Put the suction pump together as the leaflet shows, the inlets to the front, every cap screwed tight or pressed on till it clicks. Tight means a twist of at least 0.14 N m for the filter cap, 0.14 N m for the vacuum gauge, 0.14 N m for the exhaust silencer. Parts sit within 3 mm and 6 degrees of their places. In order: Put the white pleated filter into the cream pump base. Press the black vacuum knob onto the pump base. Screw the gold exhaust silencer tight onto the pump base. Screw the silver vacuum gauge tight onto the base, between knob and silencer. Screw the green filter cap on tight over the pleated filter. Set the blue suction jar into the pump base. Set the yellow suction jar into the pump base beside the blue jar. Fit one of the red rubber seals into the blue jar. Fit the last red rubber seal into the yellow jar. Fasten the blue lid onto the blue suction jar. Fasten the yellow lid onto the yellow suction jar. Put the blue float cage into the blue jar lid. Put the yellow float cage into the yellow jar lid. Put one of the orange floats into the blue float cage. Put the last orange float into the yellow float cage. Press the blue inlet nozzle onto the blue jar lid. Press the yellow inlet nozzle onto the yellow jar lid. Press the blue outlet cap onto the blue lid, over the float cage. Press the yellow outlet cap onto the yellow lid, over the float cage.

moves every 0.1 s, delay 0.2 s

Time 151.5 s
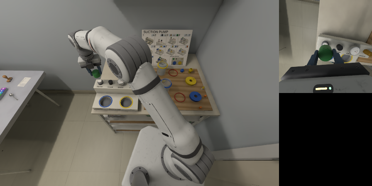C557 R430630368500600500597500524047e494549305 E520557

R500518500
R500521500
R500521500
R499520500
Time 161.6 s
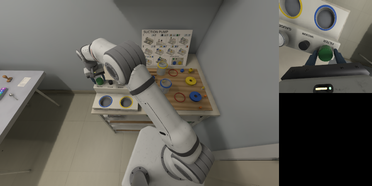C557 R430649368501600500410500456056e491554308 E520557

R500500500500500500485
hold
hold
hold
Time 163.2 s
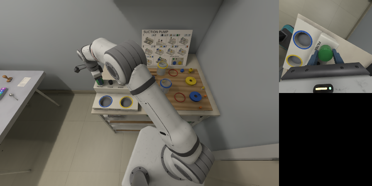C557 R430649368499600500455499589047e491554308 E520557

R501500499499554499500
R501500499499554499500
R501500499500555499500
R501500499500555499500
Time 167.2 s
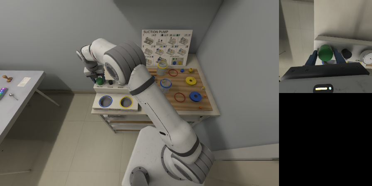C557 R430649368500600500596500527056e491554308 E520557

R500499499500446500500
R500500500500446500500
R500500500500446500500
R500500500499446500500
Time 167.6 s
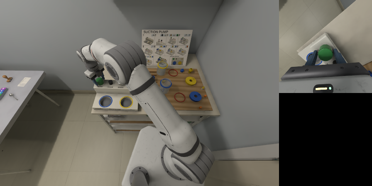C557 R430649368500600500537500593056e491554308 E520557

R500500500499446500500
R500500500500446501500
R500499500500446501500
R501499500500446500500
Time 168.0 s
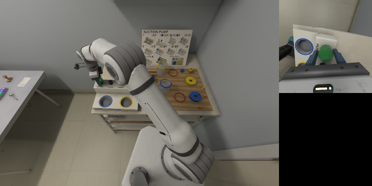C557 R430649368500600500467500594056e491554308 E520557

R500500500500446500500
R500500500499446500500
R500500500499447500500
R500500500500447501500
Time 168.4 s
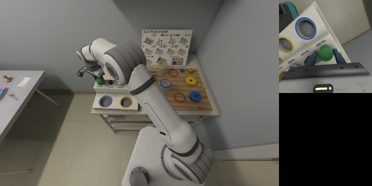C557 R430649368500600500408500540056e491554308 E520557

R500500500500447501500
R500499500500464500500
R500500500500486500500
hold
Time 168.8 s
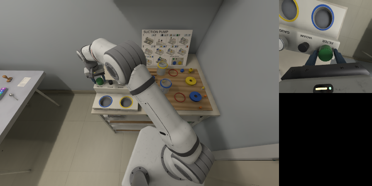C557 R430649368500600500411500455056e491554308 E520557

R500500500500500500485
R500500500
hold
hold
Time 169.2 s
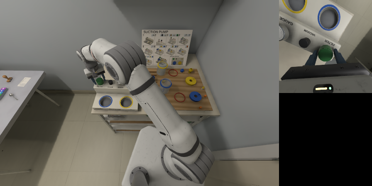C557 R430649368500600500413500450056e491554308 E520557

hold
hold
R500499500500502500493
R500499500500519500504
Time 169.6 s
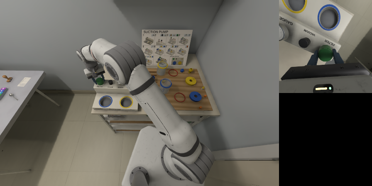C557 R430650368500600500413500450047e491554308 E520557

R500499500500540500500
R500499500500551500500
R500499500501554500500
R500499500501554499500
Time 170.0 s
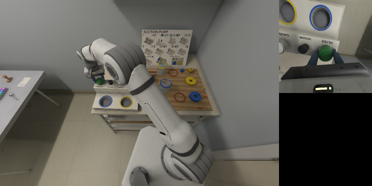C557 R430650368500600500401500488046e491554308 E520557

R500499500500554499500
R501499500500554499500
R501499500500554499500
R501499499500554499500
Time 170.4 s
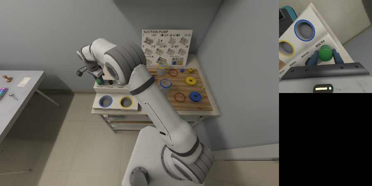C557 R430650368499600500430500572046e491554308 E520557

R501499499500554499500
R501499499500554499500
R501499499500554499500
R501499499500554499500
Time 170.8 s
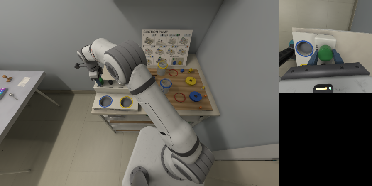C557 R430650368499600500505500600046e491554308 E520557

R501499499500554499500
R501499499500554499500
R501499499500555499500
R501499499500555499500
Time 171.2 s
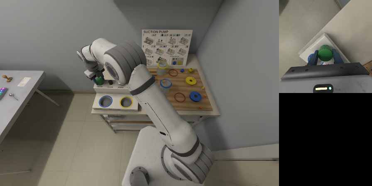C557 R430650368499600500569500572046e491554308 E520557

R501499499500554499500
R501499499500554499500
R501499499500554499500
R500499499500554499500
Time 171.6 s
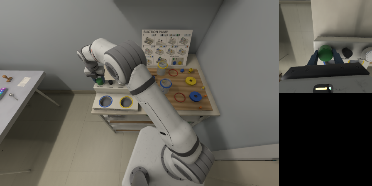C557 R430650368499600500599501488046e491554308 E520557

R500499499500554499500
R500499499500554499500
R500499499500554499500
R500499499500554499500
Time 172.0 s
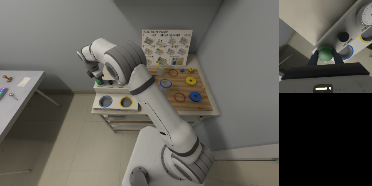C557 R430650368499600500559501419046e491554308 E520557

R500499499500554499500
R500499499500554499500
R500499499500551499500
R500499499500534500500
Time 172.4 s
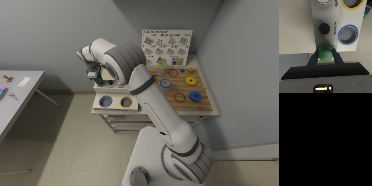C557 R430650368500600500492500400046e491554308 E520557

R500499499500514500500
hold
hold
R500499499500499500514
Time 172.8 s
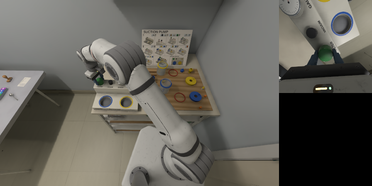C557 R430650368500600500452500412046e491554308 E520557

R500499499500499500510
hold
hold
R501500500500498500500
R501500501499482500500
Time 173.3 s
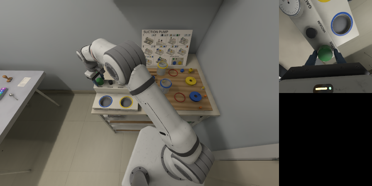C557 R430650368500600500453500412056e491554308 E520557

R500500501499461500500
R500500500500449500500
R500500499500446501500
R500499499499446501500
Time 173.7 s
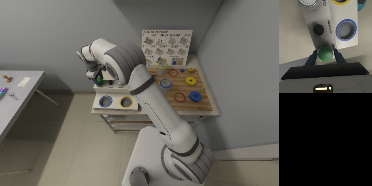C557 R430650368500600500490500401056e491554308 E520557

R500500501499446500500
R500500501500446500500
R500500500500446500500
R500499499500446500500
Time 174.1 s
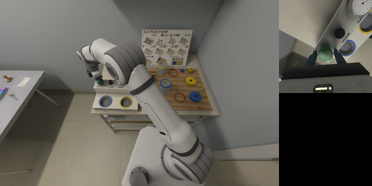C557 R430650368500600500566500425056e491554308 E520557

R500500500499446500500
R500500500499446501500
R501500500499446501500
R501499500500446500500
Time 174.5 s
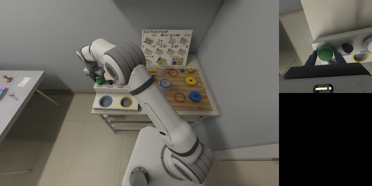C557 R430650368500600500600500497056e491554308 E520557

R500500500500446500500
R499500500500446500500
R500500500500447500500
R500500500499447500500
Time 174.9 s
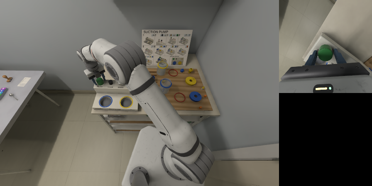C557 R430650368500600500571500571056e491554308 E520557

R500500500499446500500
R500500500500446501500
R500499499500446501500
R501499499500446500500
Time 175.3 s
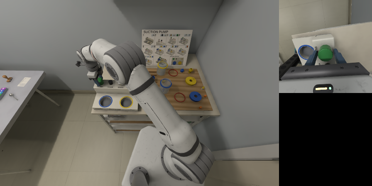C557 R430650368500600500487500599056e491554308 E520557

R500500500500446500500
R500500500499446500500
R500500500499446500500
R500500500500446501500
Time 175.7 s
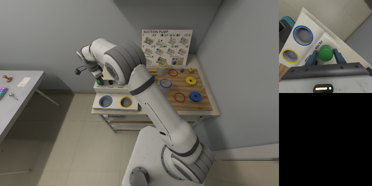C557 R430650368500600500419500558056e491554308 E520557

R500500500500446501500
R500499500500446500500
R500500500500448500500
R500500500499465500500
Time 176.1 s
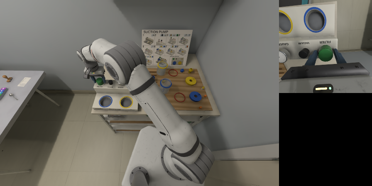C557 R430650368500600500400500490056e491554308 E520557

R500499500500486500500
R500500500
R500500500500500500484
hold
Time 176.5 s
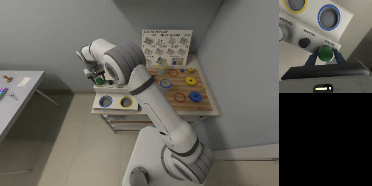C557 R430650368500600500413500450056e491554308 E520557

hold
hold
hold
hold
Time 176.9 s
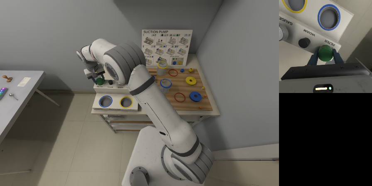C557 R430650368500600500413500450046e491554308 E520557

R500499500500502500500
R500499500500519500500
R500499500500540500500
R500499500501551500500
R500499500501553500500
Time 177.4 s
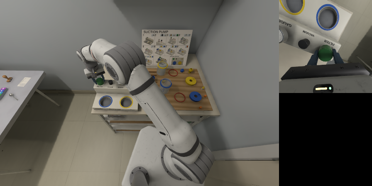C557 R430650368500600500408500461046e491555308 E520557

R500499500500554500500
R500499500500554499500
R501499500501554499500
R501499500501554499500
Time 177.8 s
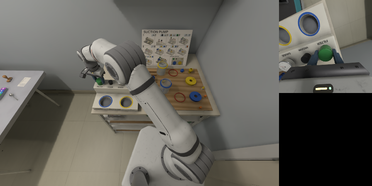C557 R430650368500600500407500538046e491554308 E520557

R501499499500554499500
R501499499500554499500
R501499499500554499500
R501499499500554499500
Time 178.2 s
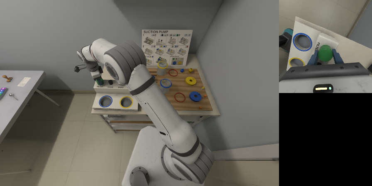C557 R430650368500600500474500597046e491554308 E520557

R501499499500555499500
R501499499500555499500
R501499499500554499500
R501499499500554499500
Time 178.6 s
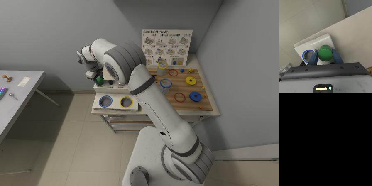C557 R430650368500600500544500590046e491554308 E520557

R501499499500554499500
R501499499501554499500
R501499499501554499500
R500499499500554499500
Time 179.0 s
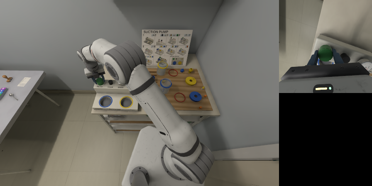C557 R430650368500600500598500519046e491554308 E520557

R500499499500553499500
R500499499500551499500
R500499499500542499500
R500499499500530499500
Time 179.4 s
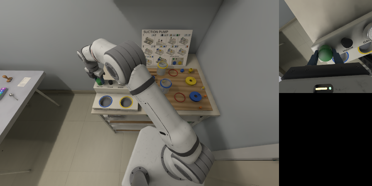C557 R430650368499600500582500442046e491554308 E520557

R500499499500524499500
R500499499500523499500
R500499499500523499500
R500499499500523499500
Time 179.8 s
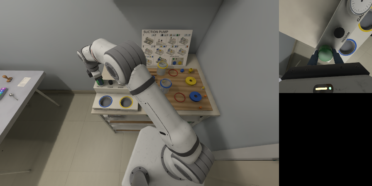C557 R430650368499600500547500412046e491554308 E520557

R500499499500523500500
R500499499500523500500
R501499499500518500500
R500499500500498500500
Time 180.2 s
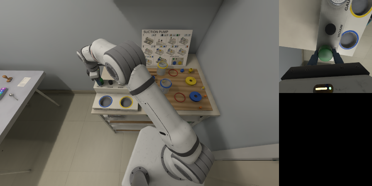C557 R430650368500600500519501402046e491554308 E520557

hold
hold
hold
hold
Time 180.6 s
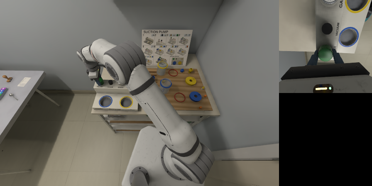C557 R430650368500600501511501401046e491554308 E520557

R500500499500502500500
R500500499500505500500
R500500499500505500500
hold
hold
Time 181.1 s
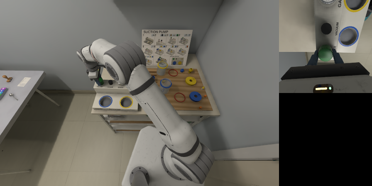C557 R430650368500600501508501400046e491554308 E520557

R500500500500501500518
hold
hold
hold
hold
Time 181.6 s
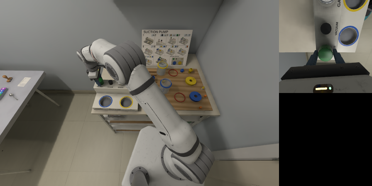C557 R430650368500600501507501400060e491554308 E520557

hold
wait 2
R501492500
R501484500500500500530
R506478500500497500500
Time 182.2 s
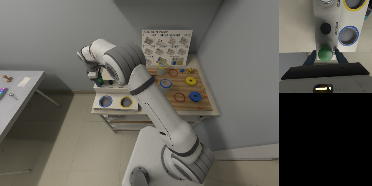C557 R430650368500600501506501400064e491554308 E520557

R514476500500494500500
R531481500500489500500
R546490500499484500500
R553495501499482500500
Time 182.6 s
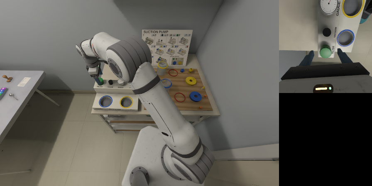C557 R437640368500600501516501401090e497547306 E520557

R554497501500482500500
R554497501500482500500
R554497501500482499500
R554498501500482499500
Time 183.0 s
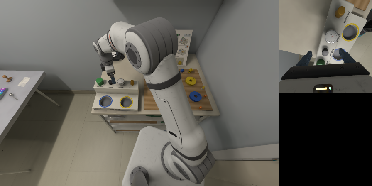C557 R458639368499600501539501408094e507539304 E520557

R554499501499482500500
R554499501499482500500
R554500501500481499500
R554501500500481499500
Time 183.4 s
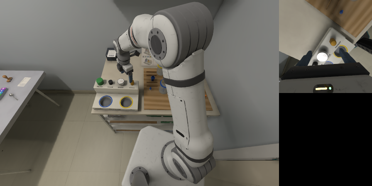C557 R481638369499600500563501422094e519532301 E520557

R554502501500482500500
R554504501500482500500
R554505501500482500500
R554506501500482499500
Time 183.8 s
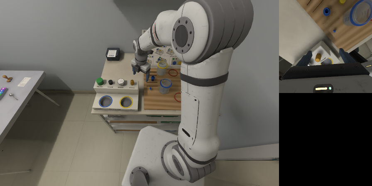C557 R508639370499600500584501445094e533527299 E520557

R553507502500482499500
R552508501500482499500
R550509501500482500500
R543508500500485500500
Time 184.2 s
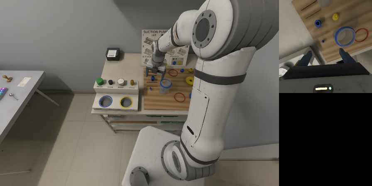C557 R529642371499600500594501467094e540526299 E520557

R535507500500488499500
R524505501500491499500
R516503501500494500500
R508502500
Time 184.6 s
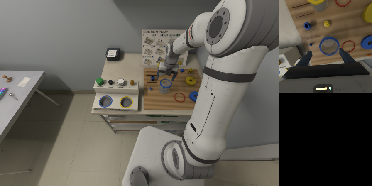C557 R547646371500600500599500489094e548527301 E520557

hold
R500500500500500499500
hold
hold
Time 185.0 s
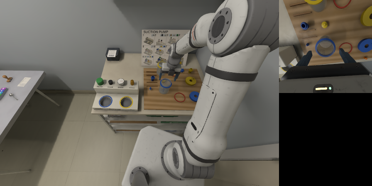C557 R549646371499600500600501492094e549527301 E520557

hold
R499505499
R499510498
R499514499500501500500
R500514500
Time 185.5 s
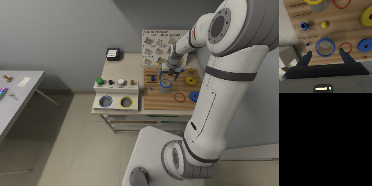C557 R549648371500600500600500492094e549527303 E520557

R500511499
R500509499
hold
hold
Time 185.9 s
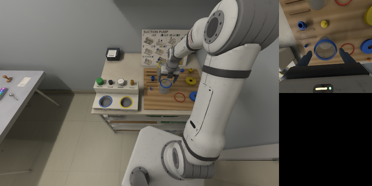C557 R549653371500600500600500491094e549529305 E520557

R500499500500500500460
R500500500500500500460
R500500501500500500460
R500500500500500500460
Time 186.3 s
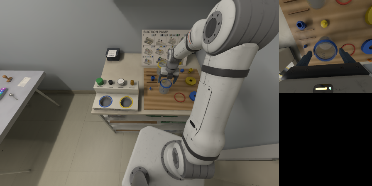C557 R549654371500600500600500491092e549529306 E520557

R500500500500500500460
R500500500500500500460
R500500500500500500490
R500500500500500500490
